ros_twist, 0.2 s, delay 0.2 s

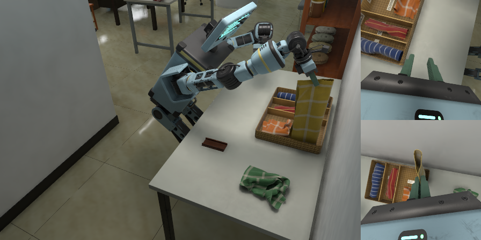R 728 -235 1163, 49 15 -86, 38 -92 6, 2. L 404 166 1004, 18 -56 -81, -98 -10 -16, 35. Base. Camera 776 -1454 1825, -41 69 -60, 88 47 -7

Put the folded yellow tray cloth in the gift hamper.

right_twist: {linear: {x: -0.002, y: -0.001, z: -0.003}, angular: {x: -0.10, y: 0.01, z: 0.05}}
right_gripper: {position: 0.005}
left_twist: {linear: {x: 0.000, y: 0.000, z: 0.000}, angular: {x: 0.00, y: 0.00, z: 0.00}}
left_gripper: {position: 0.035}
cmd_vel: {linear: {x: 0.000, y: 0.000}, angular: {z: 0.00}}
